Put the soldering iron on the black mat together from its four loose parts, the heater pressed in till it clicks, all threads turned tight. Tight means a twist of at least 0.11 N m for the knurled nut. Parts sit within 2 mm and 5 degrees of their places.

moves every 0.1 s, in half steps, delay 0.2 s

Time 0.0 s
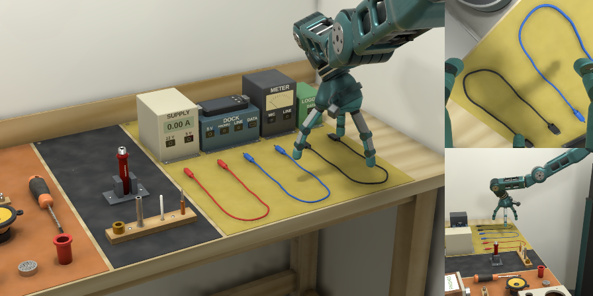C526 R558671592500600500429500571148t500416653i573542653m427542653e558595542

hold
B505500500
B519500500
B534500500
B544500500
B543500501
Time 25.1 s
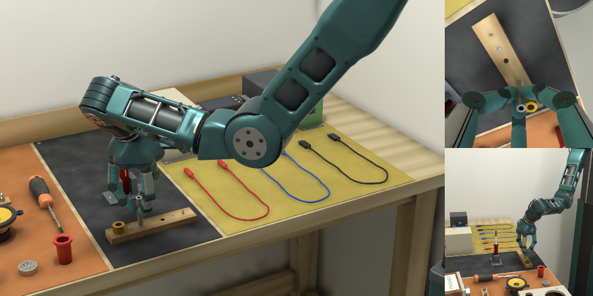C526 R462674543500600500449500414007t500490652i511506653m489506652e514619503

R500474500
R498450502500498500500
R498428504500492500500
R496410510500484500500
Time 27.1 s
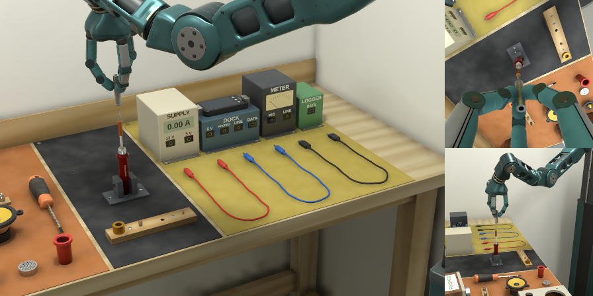C526 R451627576500600500449500414007t500490652i511506653m489506652e495589527

hold
R500508498
R500516500
R500530500
R500540500
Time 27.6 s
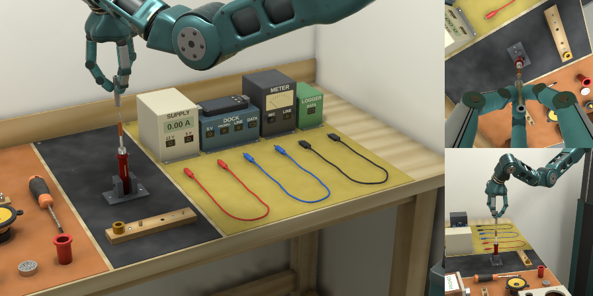C526 R451628576499600500449500414007t500490652i511506653m489506652e495589527

R500550500
R500552500
R500552500
R500546500
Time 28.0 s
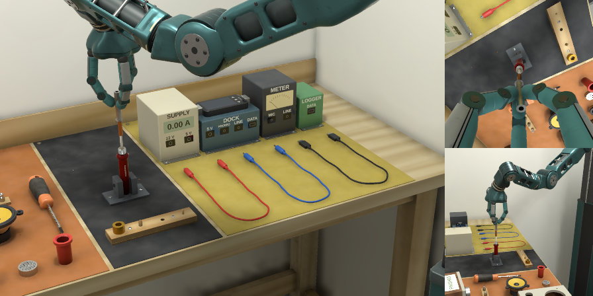C526 R451637577500600500449500414007t500490652i511506653m489506652e496592526

R500540500
R500536500t500504498i492496495
R500528500
R500522500
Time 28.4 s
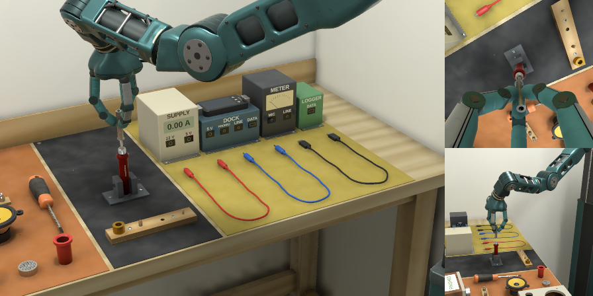C526 R451646577500600500449500414007t500490652i511506652m489506652e497594525

R500514500
R500510500
hold
hold
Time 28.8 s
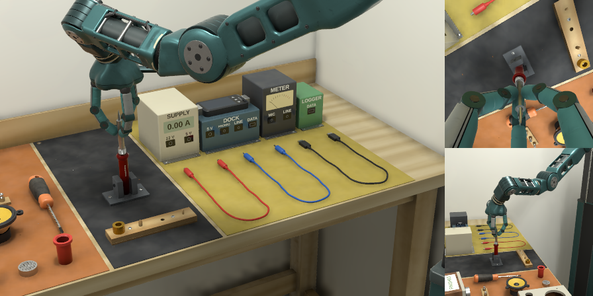C526 R451651577499600500449500414007t500490652i511506652m489506652e497594525

R500500500t500503499i495497498m505497498
R500498500t500501499i498499499m502499499
R500490500t500499500i501500500m499500500
R500478500t500499500m499501500
R500460500t500498500i501501500m498501500
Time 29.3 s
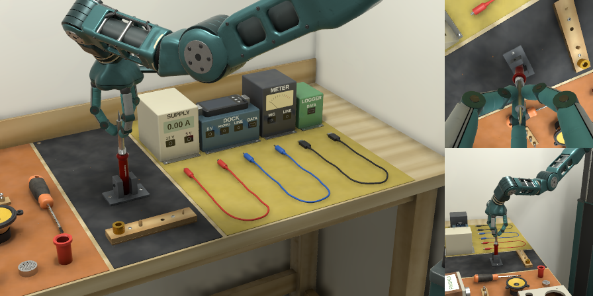C526 R451650577499600500449500414007t500490652i511506652m489506653e497594525

R500446498t500497500i502501500
R502450490t500493500i505503500m495503500
R502462476t500488500i510506500m491505500
R501478446t500484500i514508500m487508500
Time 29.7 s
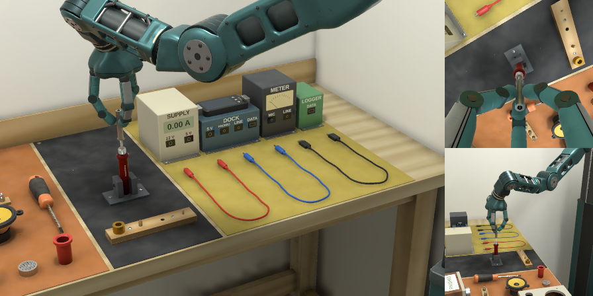C526 R451643576499600500449500414012t500487652i513507652m487507653e497594525

R501492420i511506500
R505514404
R505530402500498498500
R505548408500496498500t500499500
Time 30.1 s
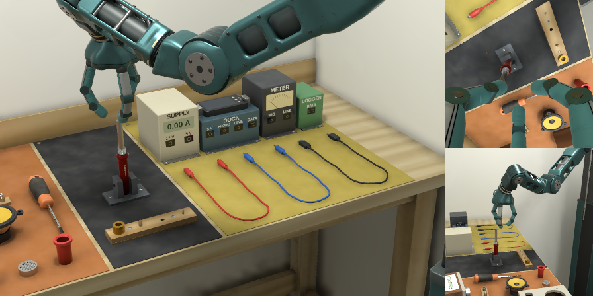C526 R451638566499600500449500414040t500472652i525514652m476514653e498599520

R503562420
R503578434498500500500
R501586446498504500500
R501584464
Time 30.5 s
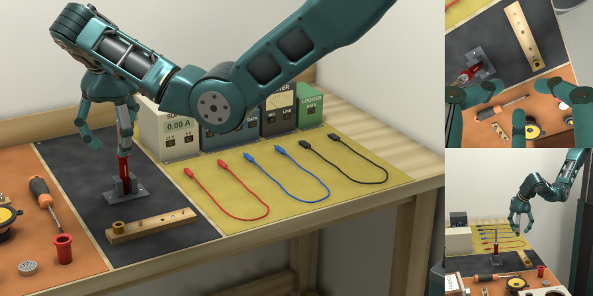C526 R452647547500600501451501413045t500469652i527516652m473515653e502609508

R500578476
R500564488
R500550494
R500534498
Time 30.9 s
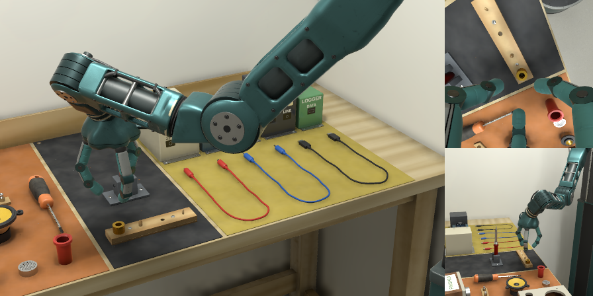C526 R452664539500600500449500414046t500469652i527516652m473515653e505613503

R500522500
R500510500
hold
hold
